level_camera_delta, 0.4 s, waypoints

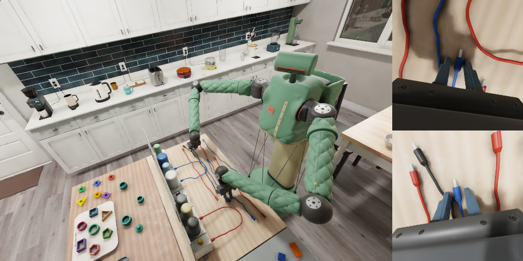R -140 1101 1120, -16 94 30, 89 1 45, 28. L 102 1104 633, 17 94 -31, -88 0 -48, 28. Base. Camera 1120, -7 62 78, 99 10 0

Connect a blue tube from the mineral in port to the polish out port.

R500505501500500499473 L499500500500500500472 B500500500
